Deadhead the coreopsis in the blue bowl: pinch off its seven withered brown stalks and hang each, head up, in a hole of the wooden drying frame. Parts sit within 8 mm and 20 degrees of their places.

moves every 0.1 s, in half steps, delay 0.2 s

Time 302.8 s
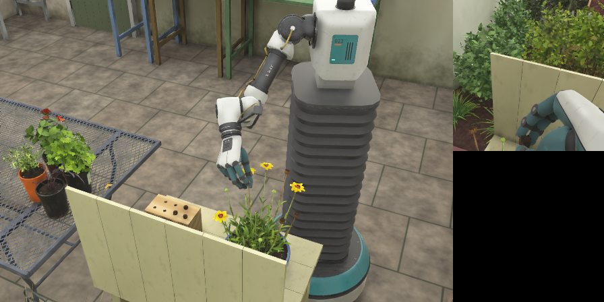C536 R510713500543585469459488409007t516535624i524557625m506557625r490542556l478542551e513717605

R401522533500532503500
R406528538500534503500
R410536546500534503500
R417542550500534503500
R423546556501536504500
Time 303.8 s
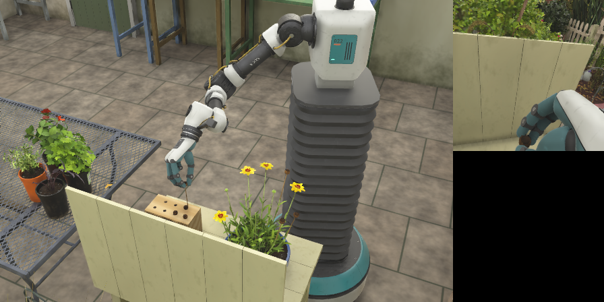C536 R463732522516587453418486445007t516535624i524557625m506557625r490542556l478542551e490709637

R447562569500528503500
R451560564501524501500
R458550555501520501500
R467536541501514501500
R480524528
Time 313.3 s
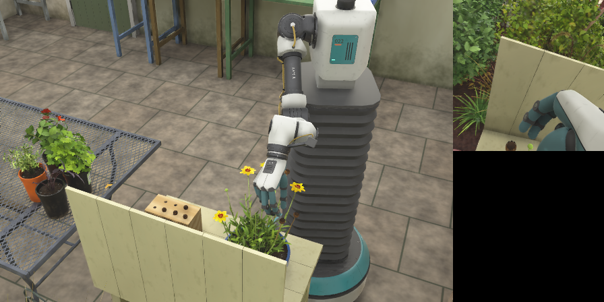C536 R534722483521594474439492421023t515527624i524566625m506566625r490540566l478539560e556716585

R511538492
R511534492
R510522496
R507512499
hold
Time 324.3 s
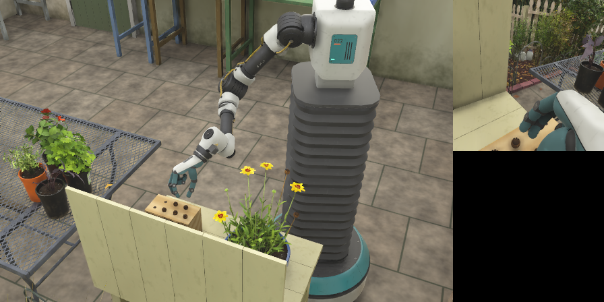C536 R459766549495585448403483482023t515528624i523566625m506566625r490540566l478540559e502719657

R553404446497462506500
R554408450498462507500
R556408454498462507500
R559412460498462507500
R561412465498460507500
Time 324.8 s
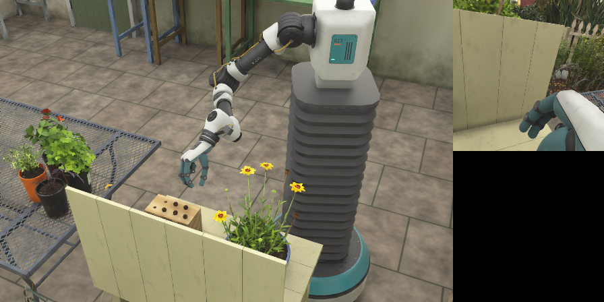C536 R473742536506585447414477454023t515528624i523566625m506566625r490540566l479539559e493712654

R565414470497460506500
R570416474497460506500
R572418480498460507500
R577416484498460507500
R582420490498462507500
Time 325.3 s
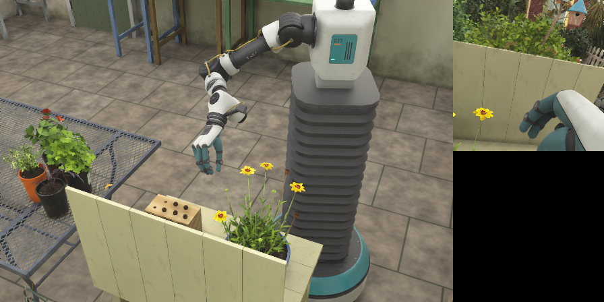C536 R489721528519585450436472428023t515528624i523566625m506566625r490540566l479539559e484699649

R589424494498462507500
R595434497498464507500
R605452499499464504500
R610482501499464504500
R605522507498466507500
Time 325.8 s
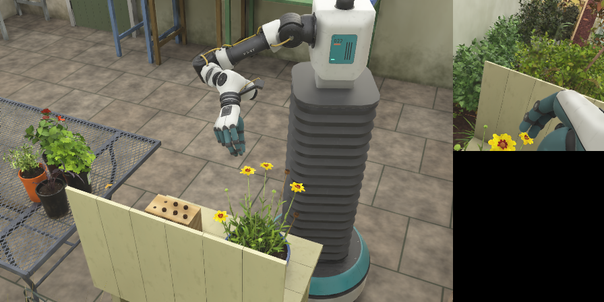C536 R510702526528586457466467412023t515528624i523566625m506566625r490540566l479539559e481694642

R592554511498472507500
R578570514499476504500
R561566514500482503500
R538548510500490503500
R523528506500494500500
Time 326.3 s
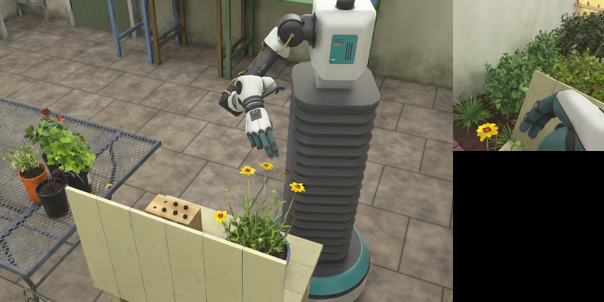C536 R534708529535587465492465407023t515528624i523566625m506566625r490540566l479539559e506723632

R511510500500498500500
hold
hold
R503496500
hold
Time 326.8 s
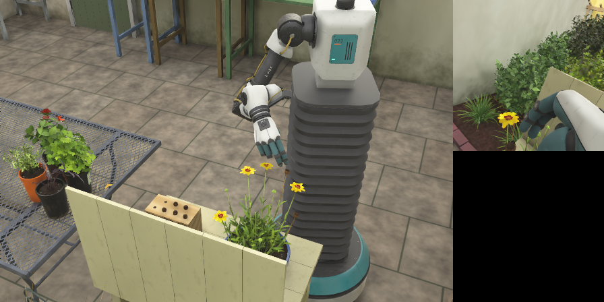C536 R540716530536587467497465406023t515528624i523566625m506566625r490540566l479539559e516730634

hold
hold
R504498501
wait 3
R509512494
R516528487
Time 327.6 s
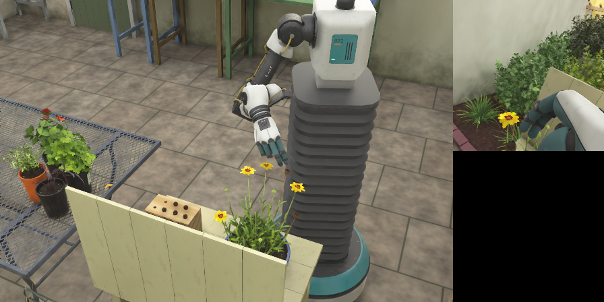C536 R540715530536587467497465406023t515528624i523566625m506566625r490540566l479539559e516730634

R520536486
R519532488
R513522490
R507512493
hold
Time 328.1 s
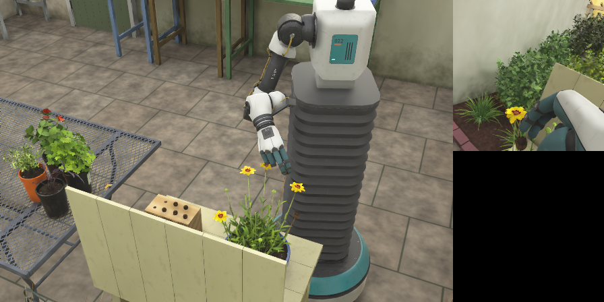C536 R543723528536587467497465406023t515528624i523566625m506566625r490540566l479539559e526734633

R503500500
hold
Rt500504500i500496500m500495500
hold
Rt500504500i500496500m500495500
Rt500504500i500496500m500495500
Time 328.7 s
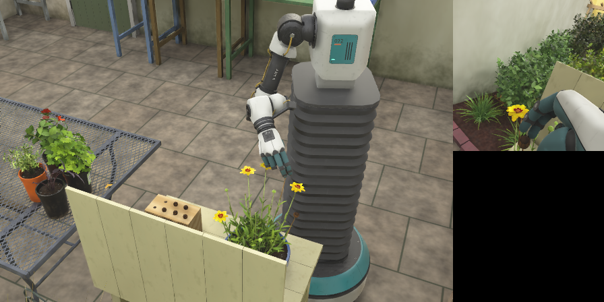C536 R543724527536587467497465406022t515529624i523565625m506565625r490540566l479539559e529735632

Ri500496500m500495500
Rt500504500i500496500m500495500
Rt500499500m500500499
Rt500506498i500498499m500498498
Rt501513496i499496498m500495497r500500497l500500498
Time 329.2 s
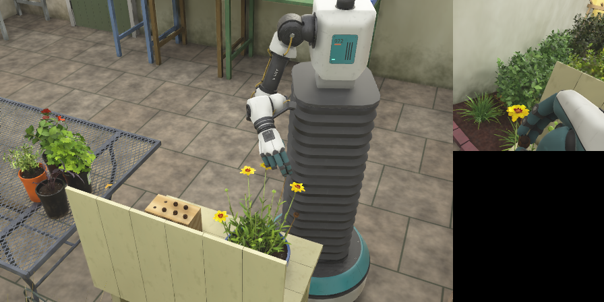C536 R543724527536587467497465406010t515533625i524559626m506558626r490540566l479539559e529735633

Rt501518494i499494497m500493497
R503496500i499493497r500500497l501500497
R504494501i499492497m499492497r500500497
R504490501t501515495r500500497l501501497
Rm499493497r500500497
R504488501i498493498r500500497l500500498
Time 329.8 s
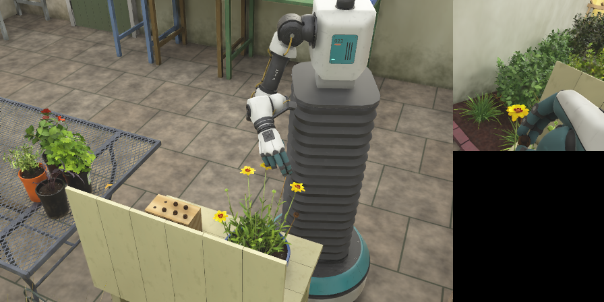C536 R543724527536587467497466406008t516535624i524559625m506557625r490540562l479539556e529735632

R506488503l500500498
R506488503r500501498l500500498
hold
hold
Rr499501499l500501499
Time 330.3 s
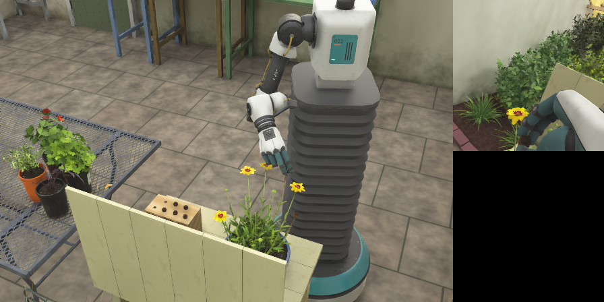C536 R544722527536587466497465406007t515535624i523559625m506557625r491541558l479540553e529735632

hold
hold
Rr500501499l500501499
R503498500
hold
hold
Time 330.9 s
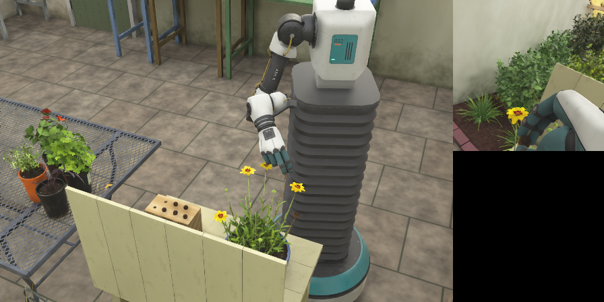C536 R543723527536587467497465406007t515535624i523559625m506557625r490542556l478541551e529735632

R494488500
R483474500500502500500
R466452502500508500500
R452436505501514499500
R442422506500520497500
R438420508500524497500
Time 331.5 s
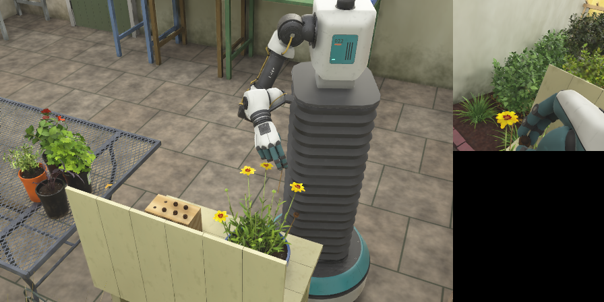C536 R538716527535587466494465406007t515535624i523559625m506557625r490542556l478541551e521732632

R445440512500526497500
R453472518500524497500
R466520522501526496500
R470558524501530496500
R457572522501534496500
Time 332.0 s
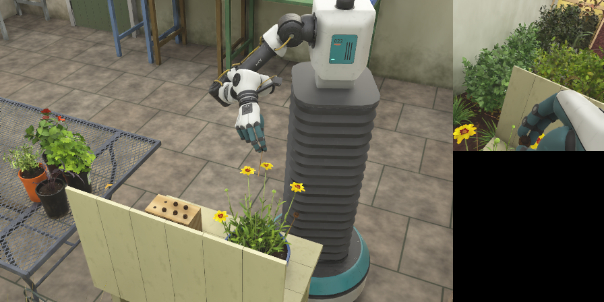C536 R523704531530586459474466410007t515535624i523559625m506557625r490542556l478541551e495714637

R436566518501536496500
R422556515501536496500
R418550513501536496500
R418546513501536496500
R416544512500536494500
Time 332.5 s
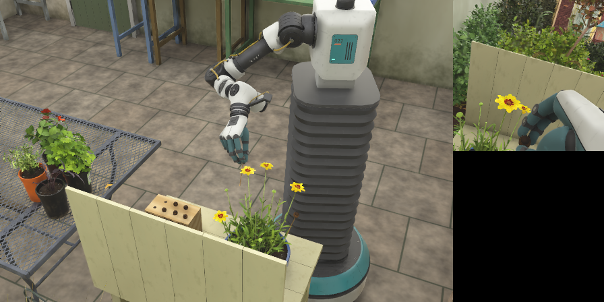C536 R507720536520586453446469421007t515535624i523559625m506557625r490542556l478541551e490708652

R415542510500538494500t500515495i499492497m500494498r500501499
R412540510500538494500
R409540510500538494500
R409540510501536496500
R405542512502538493500
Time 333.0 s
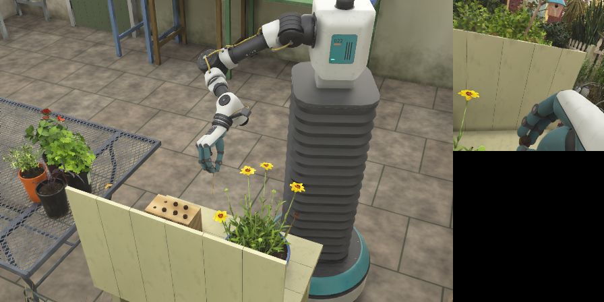C536 R484731539508585448423473443007t514536624i524558625m506557625r490543556l478541551e483697657

R405542514502536493500
R405542514500534494500t503514495
R404542516501532496500
R404542519501530496500
R406540521501528496500
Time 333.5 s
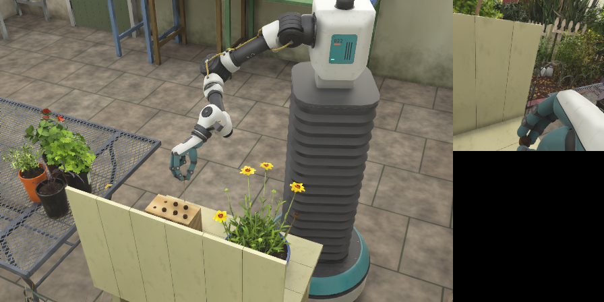C536 R459743542497585448407478469007t514536624i524558625m506557625r490543556l478541551e486701656

R415538524500524497500
R426532527500520497500
R449522525501512499500
R467512518500506500500
R486502508
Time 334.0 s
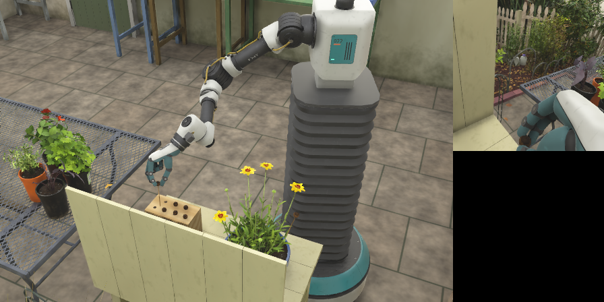C536 R436753548490586450402482489007t514536624i524558625m506557625r490543556l478541551e488705653

hold
hold
R503498500
Rt503514495m500492496
R501500501503500500500
R498504507504500499500
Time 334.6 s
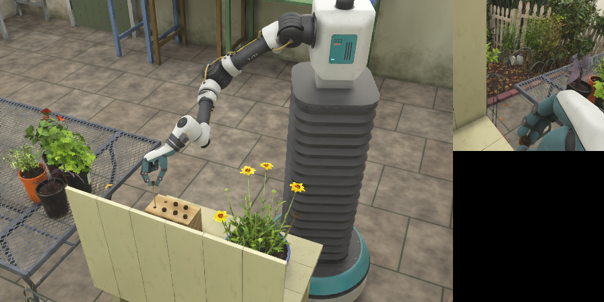C536 R433755550489586450402482490007t514536624i524558625m506557625r490543556l478541551e487704653

R497508511507500499500
R497508511510500499500
R497512508
R496516504504500499500
R496520501
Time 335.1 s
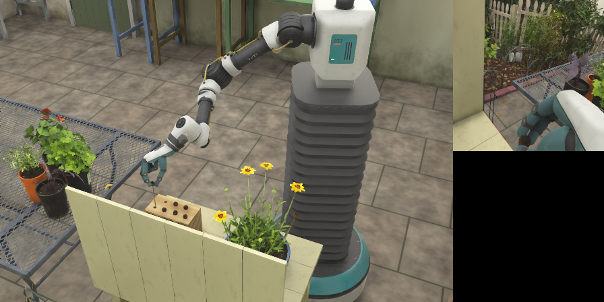C536 R432757552490588454402484490007t515536624i524558625m506557625r490543556l478541551e487704653

R497520497
R500516497
hold
hold
hold
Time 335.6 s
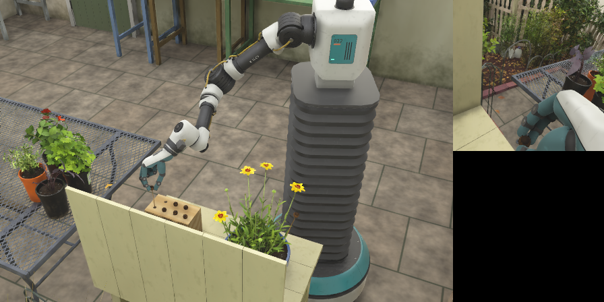C536 R431762552491589456402485489007t515536624i524558625m506557625r490543556l478541551e490709651

R501496501
hold
R503500500
R503502500
R503502500
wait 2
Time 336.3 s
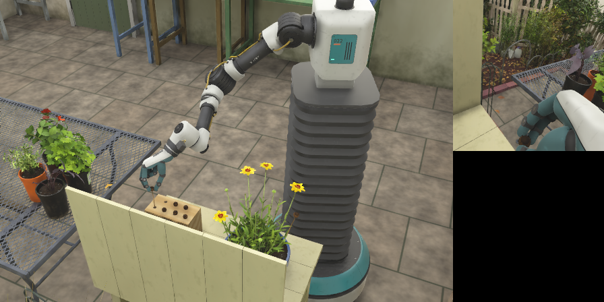C536 R431763552491589456402484489007t515536624i524558625m506557625r490543556l478541551e491709650

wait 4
R501494499t503515495m500493497
hold
hold
hold
R504514501
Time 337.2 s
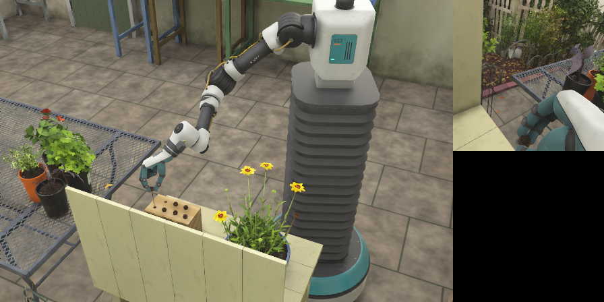C536 R431763552491589456402484489007t515536624i524558625m507557625r490543556l478541551e491709650

R504534501
R504558501
R501570501
R503568500
R503552500t502511496i498494498m499495498
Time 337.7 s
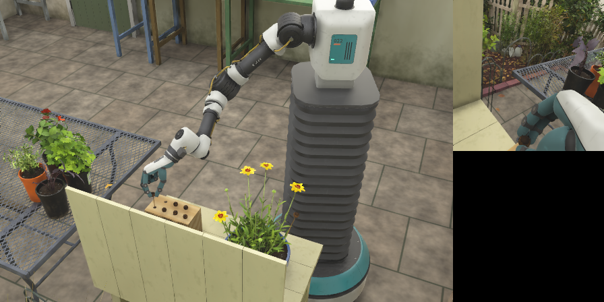C536 R431772553491589456402485489007t515536624i524558625m507557625r490543556l478541551e495714648

R503530500t501504499i499498499m500498499
R503510500t500499500i500501500m500501500
Rt500497500i501503500m500503500
Rt500497500i500503500m500504500
hold
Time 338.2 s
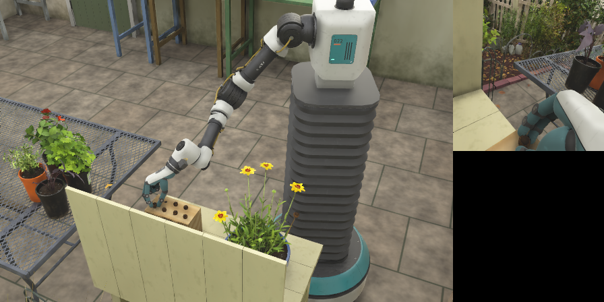C536 R431782553491589456402484489010t516534624i524559625m507558625r490543556l478541551e502721643

Ri500501500m500503500r500499502l500499501
Rt500499500i500501500r500498506l500498505
Rr500499505l500499504
Rr500499503l501499506
Rr500498504
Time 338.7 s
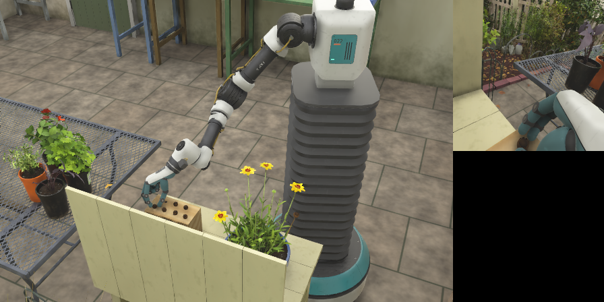C536 R431782553491589456402484489016t515531624i524562625m506563625r490541559l478540554e502721643

Rt500497500i500503500m500503500l501499504
R503484500r500499503l500500502
R503468500
R500440500501494501500r500501501
R501416499501486501500r500501501
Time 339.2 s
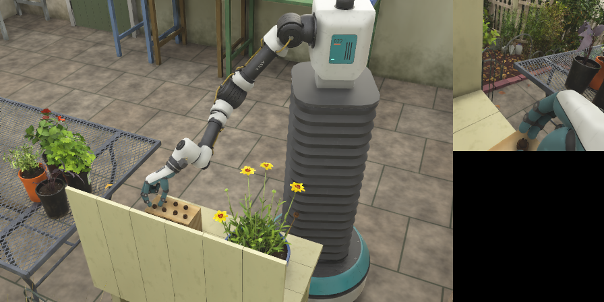C536 R431780552491589455402484489022t515529624i524565625m506565625r490539565l479539559e501720643

R507396487503478500500
R519392473503474497500
R532400452503468497500
R545414434504466499500
R550432423504466499500
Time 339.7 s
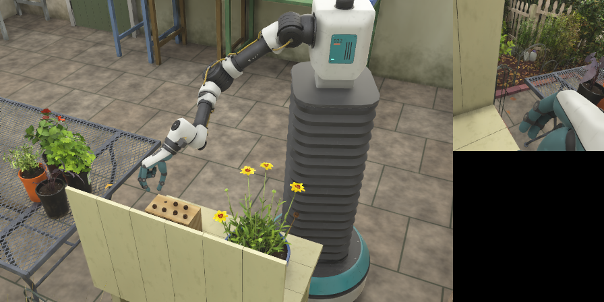C536 R433758549498590456405485474022t515528624i524565625m506566625r490540566l479539560e489706651

R553442420503464500500
R551454423503466500500
R552460424503466500500
R552464424504464499500
R552466424504464499500
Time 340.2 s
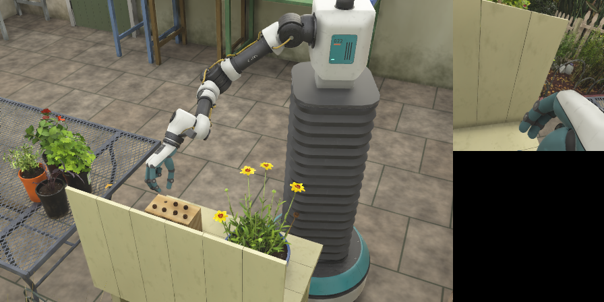C536 R446743530511591460417487446022t515528624i524565625m506566625r490540566l479539560e487704642

R559464423503462500500
R565466426503460500500
R569466430503460500500
R573468434503460500500
R577468442503460500500
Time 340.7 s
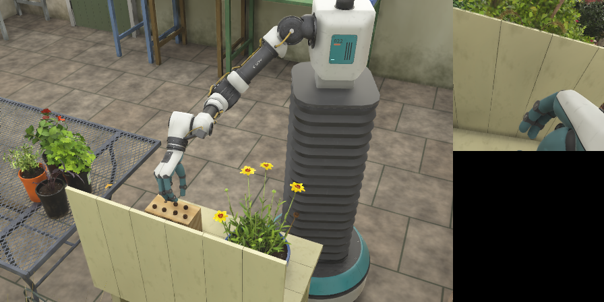C536 R461735511525592469439490421022t515528624i524565625m506566625r490540566l479539560e495709620

R580470447504460499500
R587472454504462499500
R592474460503462500500
R598474469503462500500
R602476476504460499500
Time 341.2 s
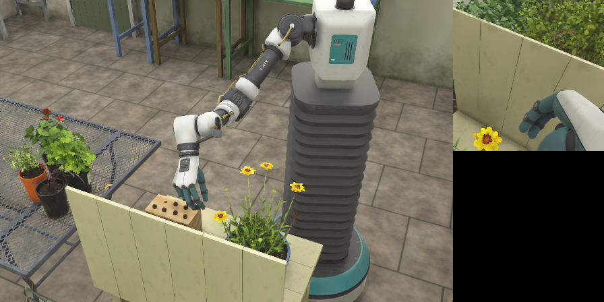C536 R482728497534592483470493405022t515528624i524565625m506566625r490540566l479539560e505707600

R608478482504460499500
R613480487503460500500
R616482493503464500500
R617484494504464499500
R616486496504466499500
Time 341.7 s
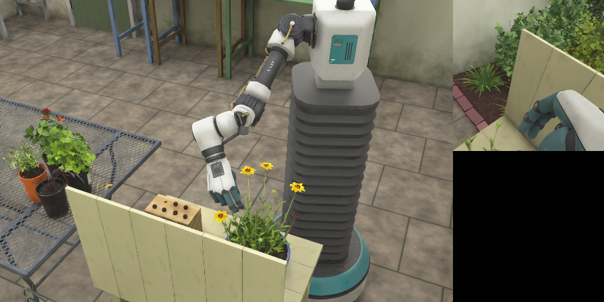C536 R509724491538593498505496400022t515528624i524565625m506566625r490540566l479539560e516704588

R617490497504468499500
R609502500501474499500
R596514501501478499500
R566526505501484499500
R535528505501490499500
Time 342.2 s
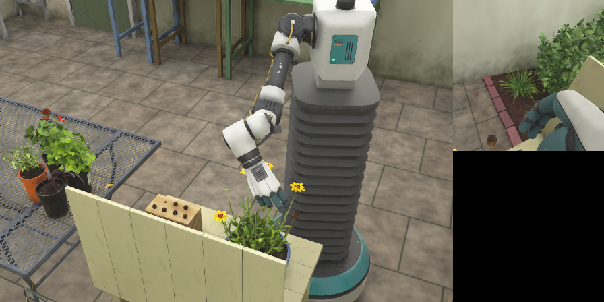C536 R537723491537592511532499405022t515528624i524565625m506566625r490540566l479539560e531705580

R511520503
R503506503
hold
R503496503
hold
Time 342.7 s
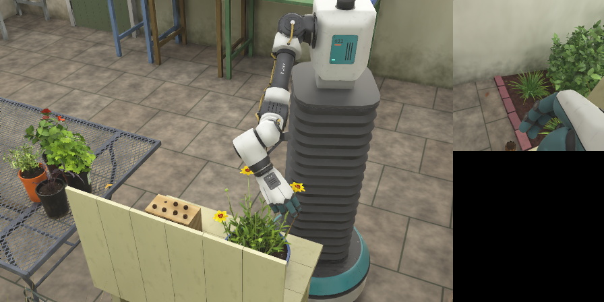C536 R544728491537592514538499407022t515528624i524565625m506566625r490540566l479539560e537706579

hold
hold
R501496504
hold
hold
hold
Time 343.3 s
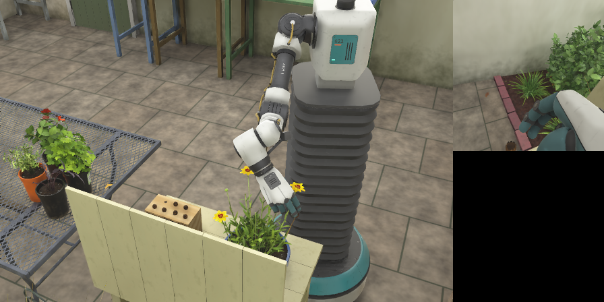C536 R544728491537592514537499407022t515528624i524565625m506566625r490540566l479539560e537707580

R510512504
R514528506
R518536507
R517532509
R513522507
R508512506
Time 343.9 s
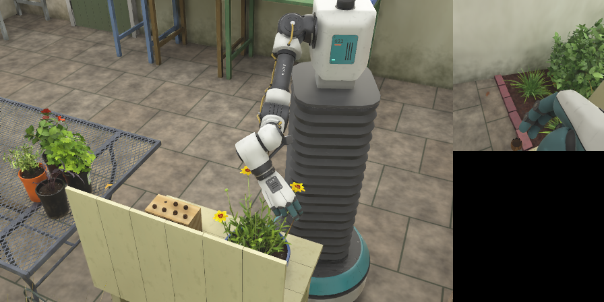C536 R546733492537592514537499407022t515528624i524565625m506566625r490540566l479539560e538709581

hold
hold
hold
Rt500504500i500497500m500495500
hold
Ri500497500m500495500
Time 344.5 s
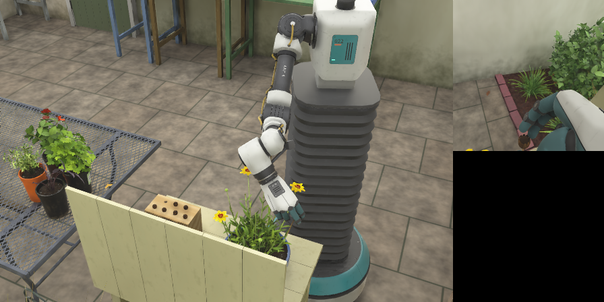C536 R547737493537592514537499407022t515528624i524565625m506566625r490540566l479539560e539711583

Rt500503500i500497500m500495500
Rt500503500i500497500m500495500
Ri500497501m500495500
Rt499499500i500496500m500499499
Ri500495500m500500499
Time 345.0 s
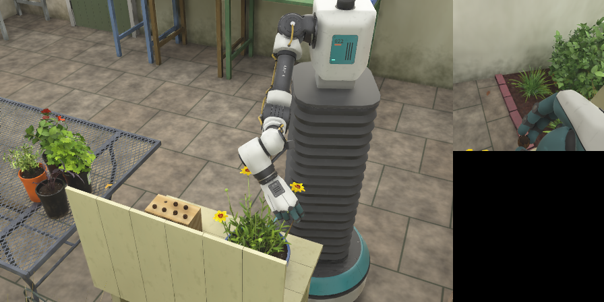C536 R547737493537592514537499407011t516533624i524561625m507558626r490540566l479539560e539711582

Rt500501500i500498500m500499500
Rt501508498i499498499m500496499
Rt501514496i499496498m499493498r500500497l501500497
Ri499495498m499494497
Ri499494498m499493497r500500497
R504494501r500500497l501500498
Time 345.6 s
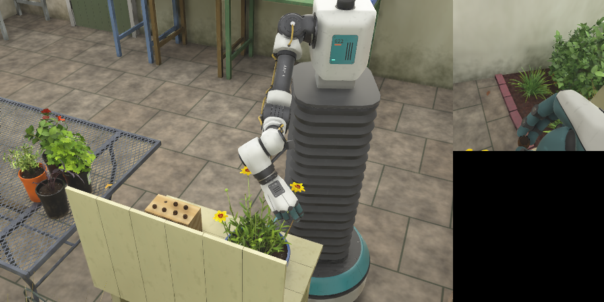C536 R547737493537592514537499407008t515534624i524558625m506556625r490540564l479539558e539711582

R504492501t501512496l500500498
R504490501t502513496r500500497l500500498
R503488500t502514496i499494498m500493497r500500497l500500498
R506488500t502516495i499493498l500501498
R506488500499500501500t502517494m500492496r499501498l500501498
